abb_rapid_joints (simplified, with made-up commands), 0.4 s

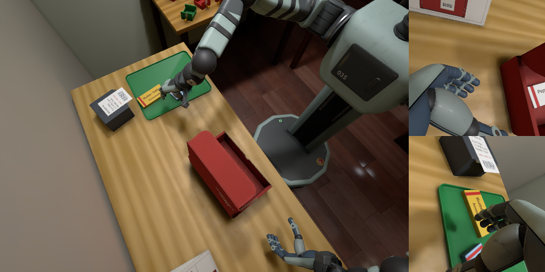R joints 117 32 46 78 72 8 9, 589 -363 82, -1 1 -100, 55 -84 -1, 75, tips 12 -5 104, 18 83 105, 3 83 105, -10 83 102. L joints 118 42 36 77 15 -44 12, 579 205 115, -29 -83 -47, -75 -10 65, 70, tips 12 2 104, 18 -80 105, 3 -80 105, -11 -81 102. Torso joints 679. Base. Camera 731 77 759, -20 -33 -92, -82 57 -3
T_ROB_R: MoveAbsJ [116.9,32.0,45.9,78.4,71.9,8.1,9.1], v10, fine, tool0;
T_ROB_R: g_MoveTo 75.3;
T_ROB_R: Set_thumb [12.3,-4.7,104.2];
T_ROB_R: Set_index [17.8,83.3,105.5];
T_ROB_R: Set_middle [3.3,83.1,105.5];
T_ROB_R: Set_ring [-10.5,83.4,102.1];
T_ROB_L: MoveAbsJ [118.5,41.7,36.3,77.1,15.3,-44.2,12.2], v10, fine, tool0;
T_ROB_L: g_MoveTo 69.7;
T_ROB_L: Set_thumb [12.5,2.2,104.5];
T_ROB_L: Set_index [18.1,-79.9,104.9];
T_ROB_L: Set_middle [3.0,-80.3,105.4];
T_ROB_L: Set_ring [-10.5,-80.7,102.4];
Set_torso [679.3];
Set_base [0.0,0.0,0.0];

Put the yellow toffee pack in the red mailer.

T_ROB_R: MoveAbsJ [111.0,22.4,37.3,55.9,72.6,-4.8,13.6], v300, fine, tool0;
T_ROB_R: Set_thumb [12.4,-4.7,104.2];
T_ROB_R: Set_middle [3.3,83.3,105.5];
T_ROB_R: Set_ring [-10.4,82.9,102.0];
T_ROB_L: MoveAbsJ [118.5,41.8,36.3,77.1,15.3,-44.2,12.2], v10, fine, tool0;
T_ROB_L: g_MoveTo 69.4;
T_ROB_L: Set_thumb [12.4,2.4,104.4];
T_ROB_L: Set_index [18.1,-80.1,104.9];
T_ROB_L: Set_middle [3.1,-80.2,105.3];
T_ROB_L: Set_ring [-10.5,-81.2,102.3];
Set_base [0.0,-0.1,0.0];
